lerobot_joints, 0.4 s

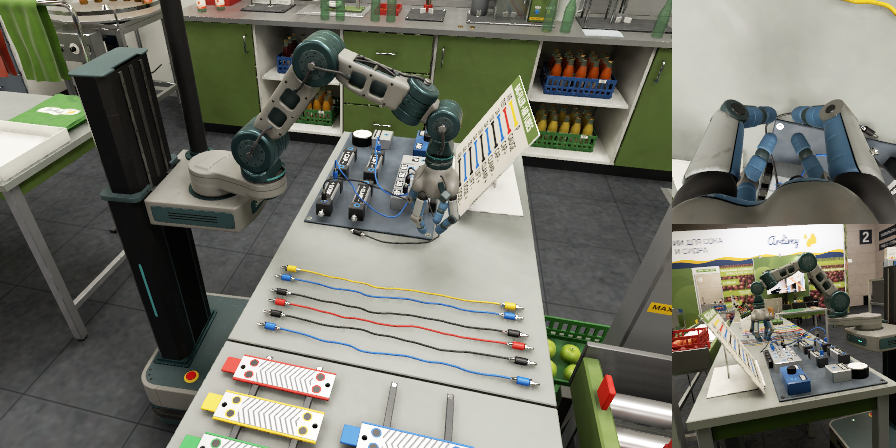R joints 19 -12 28 90 0 61 -151, 638 -103 925, 0 0 -100, -81 59 0, 35, tips 0 -27 157, 27 0 157, 0 27 157, -27 0 157. Torso joints 567. Base. Camera 572 -1043 1584, -14 80 -59, 99 17 -1
{"j1.pos": 19.1, "j2.pos": -12.4, "j3.pos": 28.4, "j4.pos": 90.3, "j5.pos": -0.2, "j6.pos": 61.4, "j7.pos": -150.7, "grip.pos": 22, "thumb_x.pos": 0.0, "thumb_y.pos": -26.8, "thumb_z.pos": 157.3, "index_x.pos": 27.2, "index_y.pos": 0.0, "index_z.pos": 157.2, "middle_x.pos": 0.0, "middle_y.pos": 27.4, "middle_z.pos": 157.3, "ring_x.pos": -27.3, "ring_y.pos": 0.0, "ring_z.pos": 157.2, "t1.pos": 567.0, "forward.pos": 0.0, "left.pos": 0.0, "turn_left.pos": 0.0}

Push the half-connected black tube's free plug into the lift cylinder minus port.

{"j1.pos": 17.2, "j2.pos": -11.5, "j3.pos": 34.0, "j4.pos": 75.3, "j5.pos": 8.5, "j6.pos": 81.4, "j7.pos": -151.0, "grip.pos": 22, "thumb_x.pos": 0.0, "thumb_y.pos": -26.4, "thumb_z.pos": 156.9, "index_x.pos": 27.4, "index_y.pos": 0.0, "index_z.pos": 157.8, "middle_x.pos": 0.0, "middle_y.pos": 26.7, "middle_z.pos": 157.3, "ring_x.pos": -26.8, "ring_y.pos": 0.0, "ring_z.pos": 157.1, "t1.pos": 567.0, "forward.pos": 0.0, "left.pos": 0.0, "turn_left.pos": 0.0}
